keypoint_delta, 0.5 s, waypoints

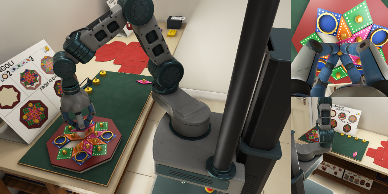R -270 590 642, 1 100 0, 36 0 -93, 10, tips 0 -15 157, 15 0 158, 0 15 157, -14 0 158. Base. Camera 665, -2 59 81, 100 4 0

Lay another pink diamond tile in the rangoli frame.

R465514447499500487497500509t500506497i491500495m500492496r509500495 B500500500
